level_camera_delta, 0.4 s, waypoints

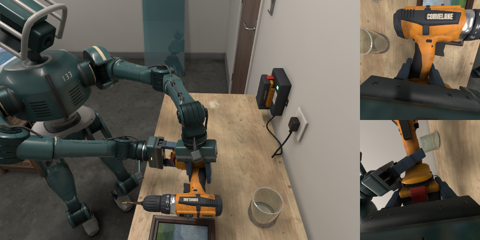R 2 560 476, 99 4 -15, -3 100 7, 75. L 41 574 405, 12 96 -27, -97 17 19, 42. Camera 695, -2 65 76, 100 3 0

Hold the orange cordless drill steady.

R495500502498499501511 L501496502500501501490
